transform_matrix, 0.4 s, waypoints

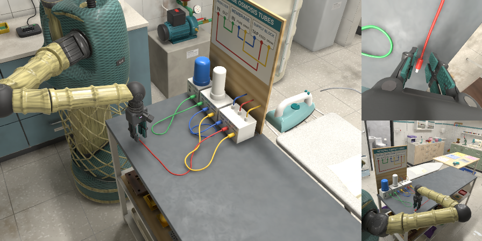R 546 -281 43, -1 0 -100, -24 -97 0, 30. Camera 1343 -1105 1122, -43 62 -66, 82 57 1
matrix: 0.970 -0.242 -0.008 0.546 -0.242 -0.970 0.000 -0.281 -0.008 0.002 -1.000 0.043; gripper: 0.030

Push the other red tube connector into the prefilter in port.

matrix: 0.970 -0.242 -0.006 0.546 -0.242 -0.970 0.000 -0.281 -0.006 0.002 -1.000 0.021
